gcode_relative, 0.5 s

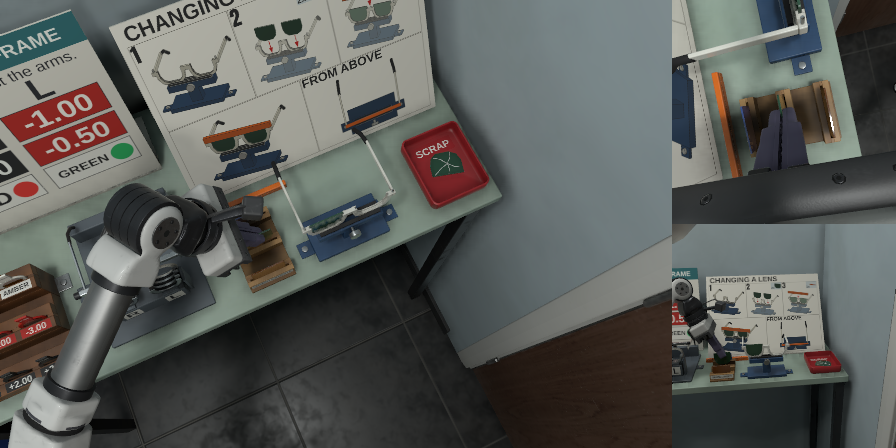R 778 -70 67, 5 -45 -89, -99 -12 0, 1. Camera 505 -101 880, 30 -10 -95, -31 -95 1

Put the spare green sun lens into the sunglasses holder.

G91 G1 X-1.2 Y-29.7 Z83.7 A0.3 B0.1 C0.0 S0.0
